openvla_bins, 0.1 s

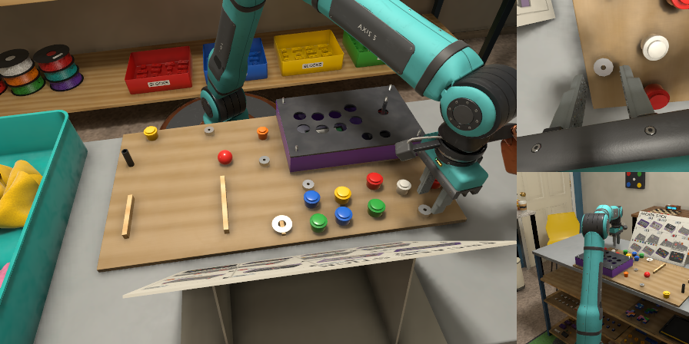R 324 48 655, 5 65 75, -24 -73 65, 37. Camera 610, -6 -66 -75

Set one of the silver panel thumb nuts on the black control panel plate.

128 133 134 128 128 128 86
